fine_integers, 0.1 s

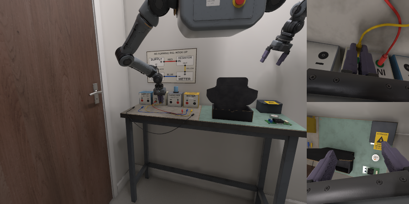R 288 -457 348, 37 20 -91, 1 -98 -21, 94. L 476 253 50, 29 -9 -95, 30 95 0, 10. Base. Camera -731 231 324, 97 7 -22, 7 -100 -3
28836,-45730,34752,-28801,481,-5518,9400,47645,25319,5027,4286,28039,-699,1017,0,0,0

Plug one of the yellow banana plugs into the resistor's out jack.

28834,-45728,34752,-28800,481,-5517,9400,47969,25245,5029,4270,28031,-685,0,12,-3,-5
